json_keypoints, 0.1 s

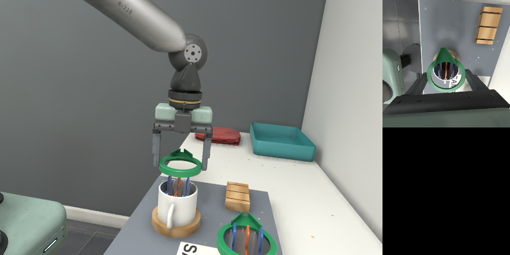R 400 199 992, 0 0 -100, 99 16 0, 90. Camera 495 -297 1200, -15 96 -25, 98 17 8
{"arm": {"points": [399.5, 199.4, 1111.8, 345.1, 190.4, 991.8, 454.0, 208.0, 991.8]}}

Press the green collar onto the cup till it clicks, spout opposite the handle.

{"arm": {"points": [399.6, 193.4, 1098.0, 349.5, 192.4, 978.0, 449.8, 194.2, 978.0]}}
